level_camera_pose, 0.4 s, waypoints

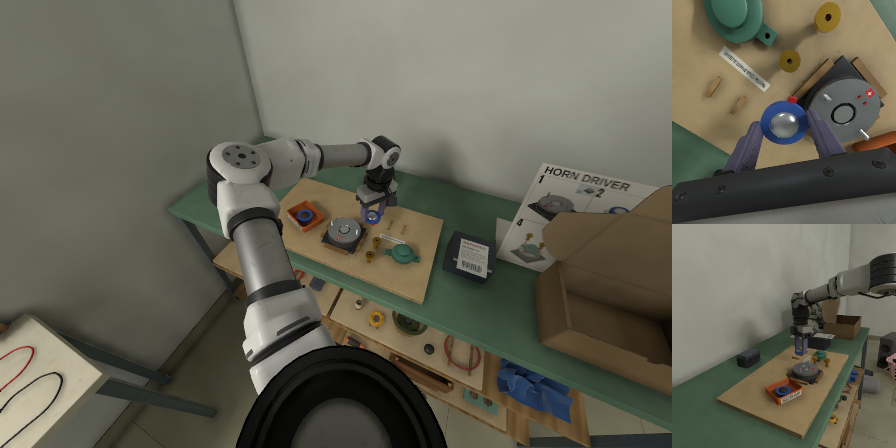R 116 553 537, -1 100 1, -87 0 -50, 55. Base. Camera 1434, 0 74 67, 100 0 0
R529638384499600501413500450055 B500500500

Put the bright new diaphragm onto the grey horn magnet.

R508640380499600500401499489051
